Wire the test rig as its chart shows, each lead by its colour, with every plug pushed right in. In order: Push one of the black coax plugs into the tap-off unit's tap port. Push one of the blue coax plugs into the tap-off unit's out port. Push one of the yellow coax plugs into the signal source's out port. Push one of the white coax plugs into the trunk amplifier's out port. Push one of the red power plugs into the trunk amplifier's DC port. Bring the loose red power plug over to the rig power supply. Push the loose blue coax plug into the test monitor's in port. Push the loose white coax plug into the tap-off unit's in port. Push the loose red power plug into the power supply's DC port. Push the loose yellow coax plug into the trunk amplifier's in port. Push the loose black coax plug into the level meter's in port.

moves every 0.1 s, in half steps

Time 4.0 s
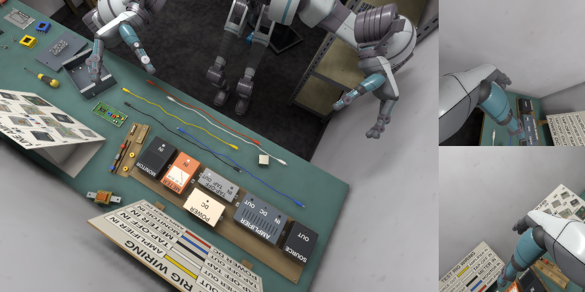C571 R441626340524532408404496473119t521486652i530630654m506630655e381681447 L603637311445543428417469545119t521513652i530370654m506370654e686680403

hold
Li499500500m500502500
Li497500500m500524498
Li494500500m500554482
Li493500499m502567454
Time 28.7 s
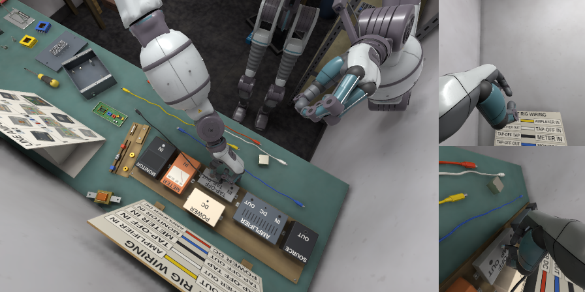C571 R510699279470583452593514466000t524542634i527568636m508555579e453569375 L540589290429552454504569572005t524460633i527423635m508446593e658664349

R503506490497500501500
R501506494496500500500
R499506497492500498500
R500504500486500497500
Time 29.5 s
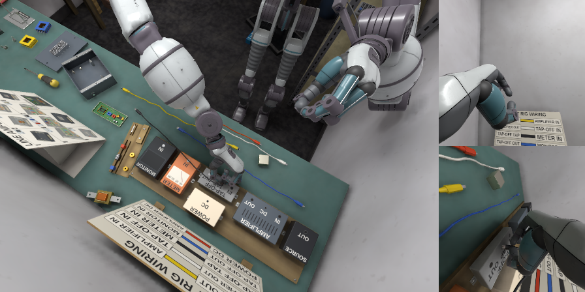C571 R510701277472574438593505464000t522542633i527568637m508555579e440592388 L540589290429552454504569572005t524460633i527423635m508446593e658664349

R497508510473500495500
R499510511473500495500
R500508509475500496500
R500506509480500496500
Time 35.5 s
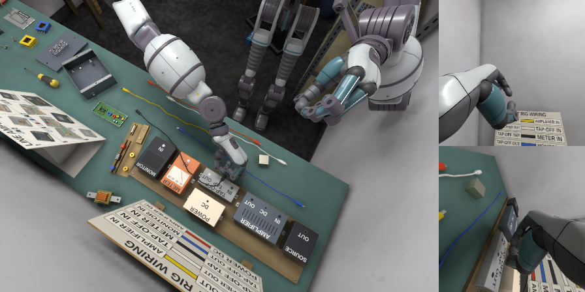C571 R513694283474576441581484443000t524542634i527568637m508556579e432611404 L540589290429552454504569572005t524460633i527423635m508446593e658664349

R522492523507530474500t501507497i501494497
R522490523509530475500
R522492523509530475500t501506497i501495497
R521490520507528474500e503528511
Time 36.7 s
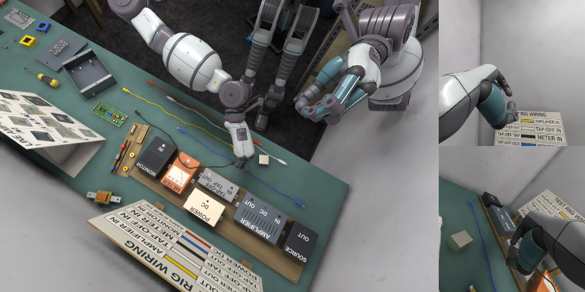C571 R525693295493595470517471406000t524542634i527568637m508556579e436631410 L540589290429552453504569572005t524460633i527423635m508446593e658664349

R499522493509530475500
R500522491507530474500
R499524493507530474500
R499524493507528474500
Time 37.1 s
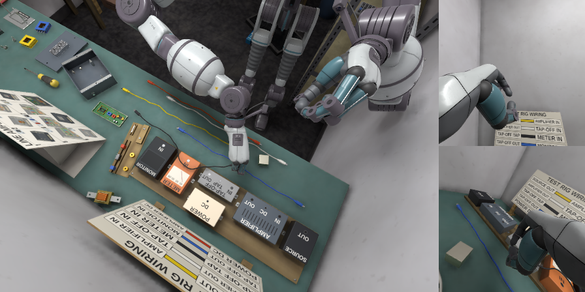C571 R525698293505597476492476403000t524542634i527568637m508556579e440638411 L540589290429552454504569572005t524460633i527423635m508446593e658664349

R499522493509528475500e517526502
R498524492509530475500e518524500
R498524492509530475500
R499526493509530475500
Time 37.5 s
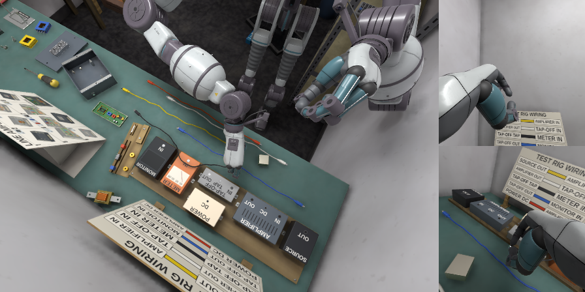C571 R525703292518596480469486406000t524542634i527568637m508556579e444644412 L540589290429552454504569572005t524460633i527423635m508446593e658664349

R498524495507528474500
R498526495507526479500
R499530497505520482500
R502532496504514488500e512518502
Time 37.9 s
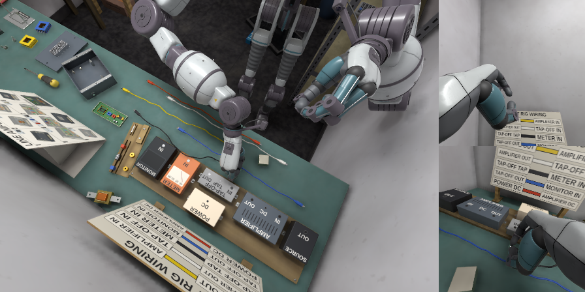C571 R526708291530593481451497413000t524542634i527568637m508556579e448650413 L540589290429552454504569572005t524460633i527423635m508446593e658664349

R500536500501508494500
R499532497501504498500
R500528500
R500520500500500500500
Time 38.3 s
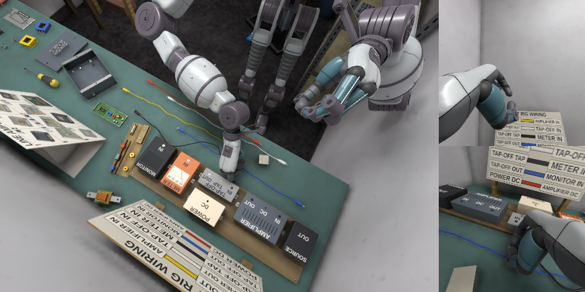C571 R526714291532593480448500415000t524542634i527568637m508556579e449653413 L540589290429552454504569572005t524460633i527423635m508446593e658664349

R499518502i501494497
Rt500507497i501493496
Rt501508497i502492496
Rt501509496i502492495
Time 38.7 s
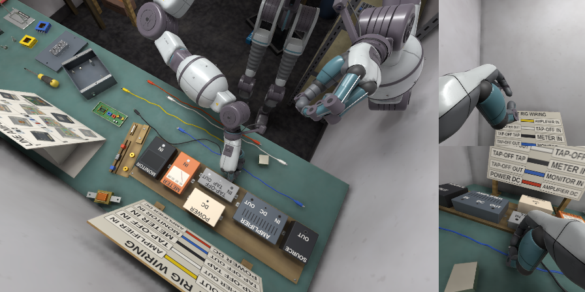C571 R526715291531593479448498415000t524541634i527567637m508556579e450654414 L540589290429552454504569572005t524460633i527423635m508446593e658664349

Rt501511495i502491495
Ri501491494
hold
Rt501506497i501495497
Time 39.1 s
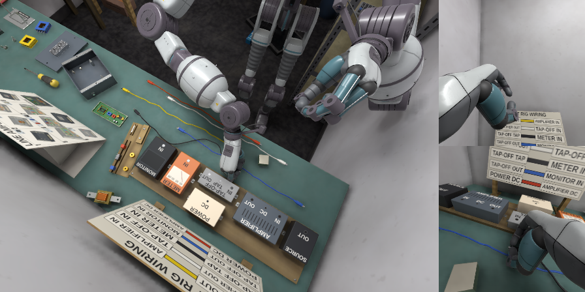C571 R526715291531593479448498415000t523541634i527567637m508556579e450654414 L540589290429552453504569572005t524460633i527423635m508446593e658664349

Rt501500500i501500500
hold
Rt500499500i500502500
Rt500499500
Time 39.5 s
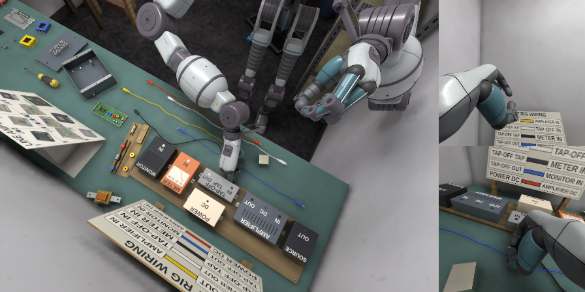C571 R526716291531593479447498415001t524540634i528566636m508556579e450654415 L540589290429552453504569572005t524460633i527423635m508446593e658664349

Rt500498499i500504500
Rt500495500i499509501m500500501
Rt500495499i498515500m500499506
Rt501498500i498516500m500500507
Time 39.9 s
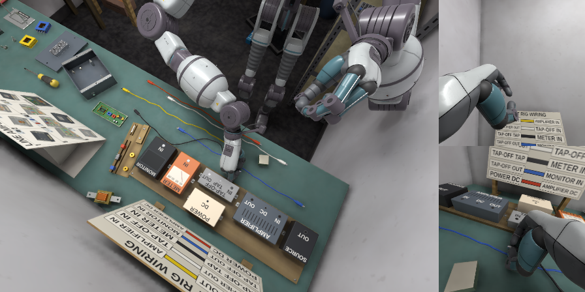C571 R527716292531593479448498415006t524536634i528569635m508556581e450654415 L540589290429552453504569572005t524460633i527423635m508446593e658664349

Rt501501500i498515500m500500507
Rt501503500i498514501m500500507
R489496487t501503501i498514502m500498505
R486490488t501503501i497514502m500499505
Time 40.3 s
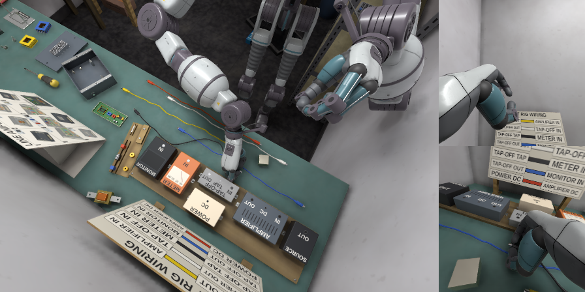C571 R528716293531593479448498415005t524539633i527574633m508555590e450655415 L540589290429552453504570572005t524460633i527423635m508446593e658664349

R482482488t501503501i497514502m500500502
R475474491t500501500m500500502
R471474503i498509502e475474505
R465470511t500499500i499506502e467472512
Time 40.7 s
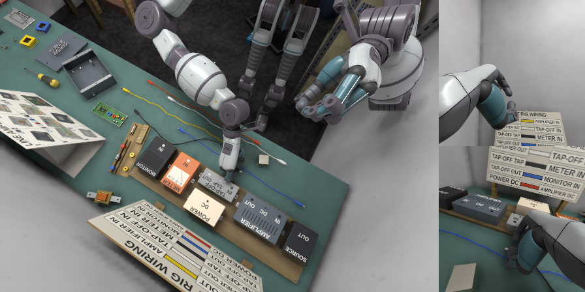C571 R525712292531593479448498415007t524541633i526583635m508554593e448652415 L540589290429552454504569572005t524460633i527423635m508446593e658664349

R461470518i499503502e465472520
R466478521i500499501e471480521
R475482514i501493500e480484516
R486490509i501491499e488490510
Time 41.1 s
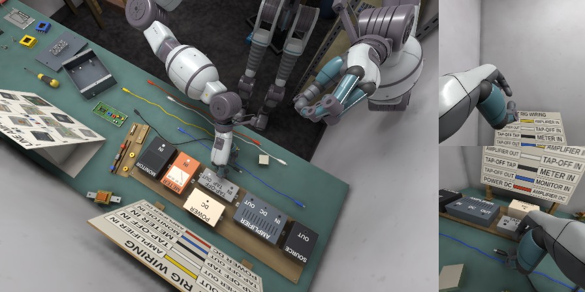C571 R518707296532593480448499415009t524540633i525584636m508554593e442648419 L540589290429552454504569572005t524460633i527423635m508446593e658664349

Ri501493499
hold
hold
hold
hold
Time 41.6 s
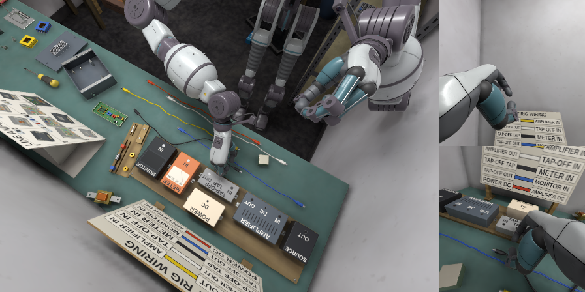C571 R517706296532593480448500415005t524540633i526577636m509554593e441647419 L540589290429552454504569572005t524460633i527423635m508446593e658664349

hold
R503504499497502496500
R507510499495506493500
R512520499491510486500
R517526498488514484500
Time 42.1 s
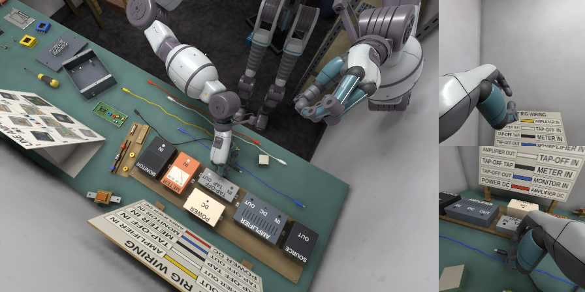C571 R519708296535590476445500417005t524540633i526577636m509554593e443650421 L540589289429552454504569572005t524460633i527423635m508446593e658664349

R520530497487514482500
R522530498487514482500
R515530497490510488500
R510530498494506494500e516522508
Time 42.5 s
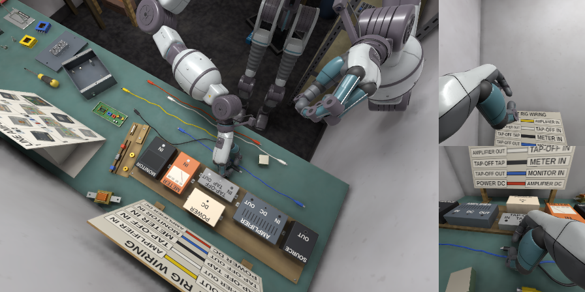C571 R523714295543584466437501422005t524540633i526577636m509554593e448659426 L540589290429552454504569572005t524460633i527423635m508446593e658664349

R505522498
R504520497
R500512496501500498500
hold
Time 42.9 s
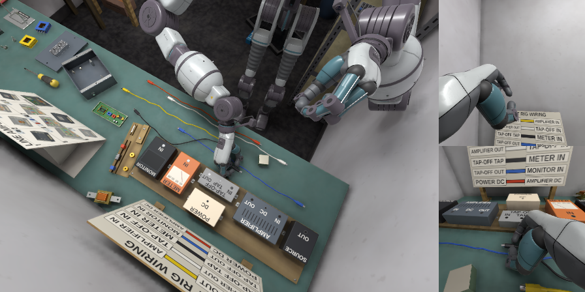C571 R523716295543583464436499423005t524540633i526576635m509554593e449660427 L540589290429552453504569572005t524460633i527423635m508446593e658664349

hold
hold
Ri501496500
Rt500501500i501495500
R500506496t500497500
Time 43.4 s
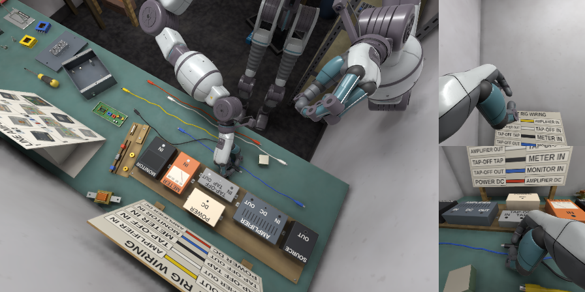C571 R523716295543583464436500423003t524540633i527572635m509554593e449660427 L540589290429552454504569572005t524460633i527423635m508446593e658664349

Ri500495500
Ri500495500
Ri500495500
Ri501495500
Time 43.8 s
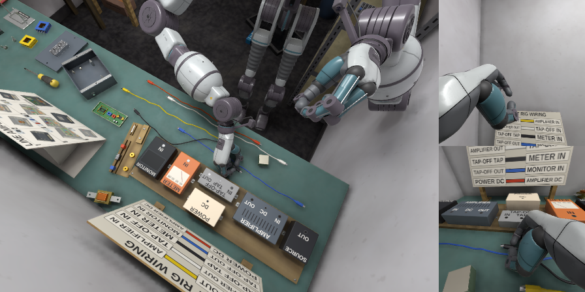C571 R523716294543583464436500423002t524538632i527567636m509554593e449660427 L540589290429552454504569572005t524460633i527423635m508446593e658664349

Ri501495499
Rt500500501i500499499
Rt500504500i500497498m500500498
Rt500505500i500496498m500500496
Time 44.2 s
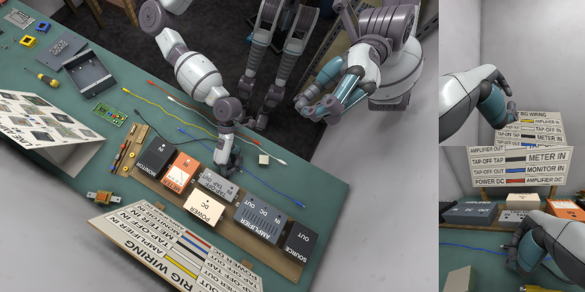C571 R523716294543583464436500423001t524539632i528566636m509554592e449660427 L540589290429552454504569572005t524460633i527423635m508446593e658664349

Rt500505500i501495498
Rt500506499i501494497m500500496
Rt501507499i502493496m500500496
Rt501508498i502492495m500500496
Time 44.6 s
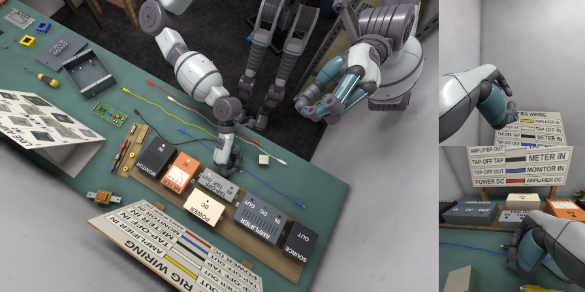C571 R523716294543583464436500423000t524539632i528566636m509554586e449660427 L540589290429552453504569572005t524460633i527423635m508446593e658664349

R501504498m500500496
R501498498499498502500t501509498i501491495
R502488496500496504500t501509497i501490494m500501498
R502474496497492510500t500510497
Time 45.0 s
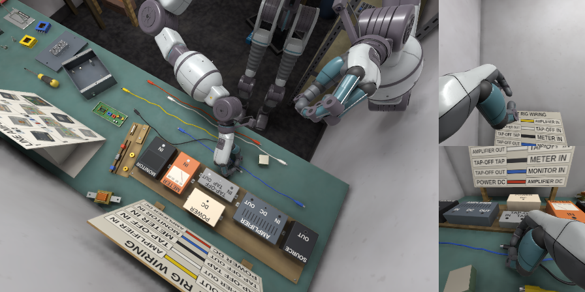C571 R523715294542584465438499422000t524540633i528566637m509555583e448660426 L540589289429552454504569572005t524460633i527423635m508446593e658664349

R502460496497488514500t501510496i502489493m500500499
R500454500497482519500e477464483
R498450499497478523500t502511495i503488492m500500498e473456479
R496450495495476527500e473454479
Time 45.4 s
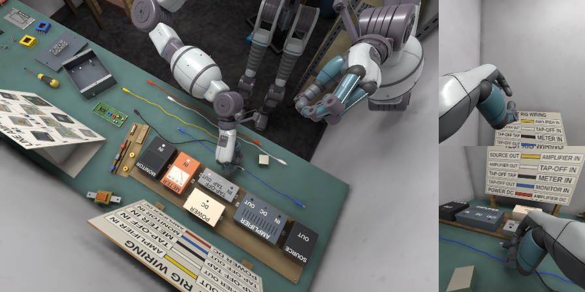C571 R523705294534588467450488415000t524540633i528565636m509555582e444653423 L540589290429552453504569572005t524460633i527423635m508446593e658664349

R496456495497474528500t502512494i503488492
R498456495496474529500
R497458496494474528500t501513494i503487491m500501498
R497460496494474528500
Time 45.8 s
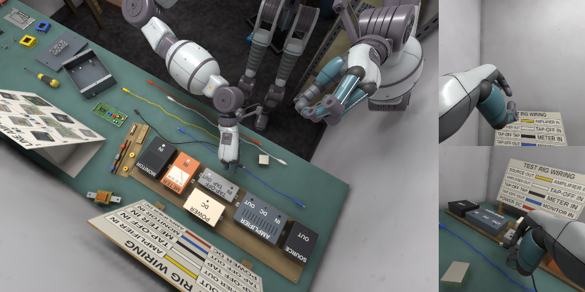C571 R522697293522592469469476408000t524540633i528565636m509556580e440645419 L540589289429552454504569572005t524460633i527423635m508446593e658664349

R497458496497472528500
R497458496497472528500e479448480
R497464496494474528500e480450482
R497472496494474528500
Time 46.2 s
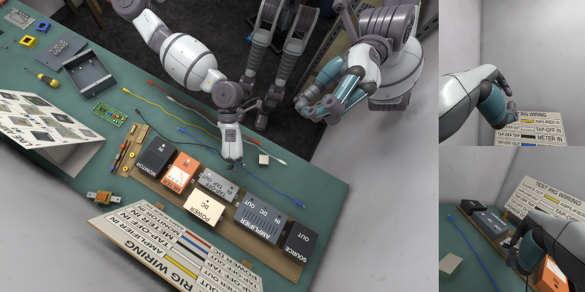C571 R521689292508594467493468406000t524540633i528565636m509556579e436636416 L540589290429552453504569572005t524460633i527423635m508446593e658664349

R497478496497474528500
R496484495497474528500
R494490494496472529500
R495496497496472529500
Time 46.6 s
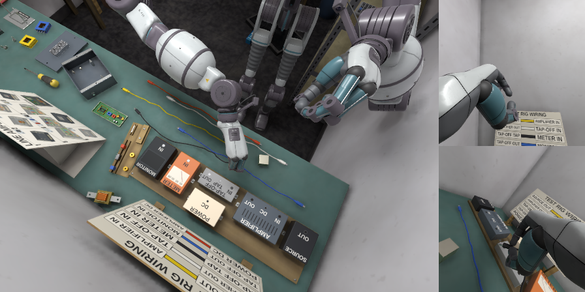C571 R519687291496593465518466408000t524540633i528565636m509556579e433628413 L540589290429552454504569572005t524460633i527423635m508446593e658664349

R494492494494474528500
R496494495495474527500
R495496497495474527500e491462486
R495494497496474529500
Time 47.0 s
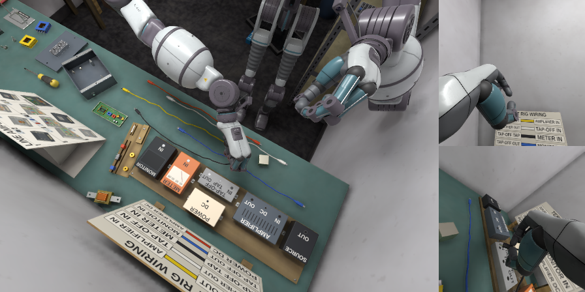C571 R518685290484590459541468415000t524540633i528565636m509556579e432622411 L540589290429552453504569572005t524460633i527423635m508446593e658664349

R495494497496474529500
R493494496496474529500
R493496496495472527500
R493496496495472527500
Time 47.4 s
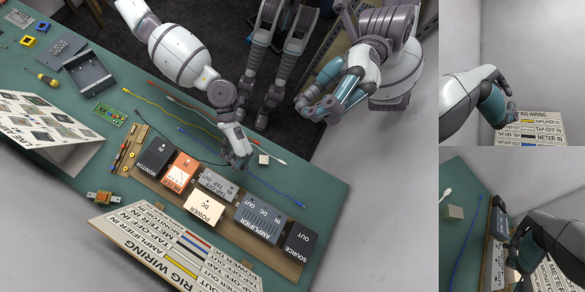C571 R516684289475584451562475426000t524540633i528565636m509556579e430615408 L540589290429552453504569572005t524460633i527423635m508446593e658664349

R493496496496474529500
R493496496496474529500
R494498494496474529500e499454481
R491502491497474528500
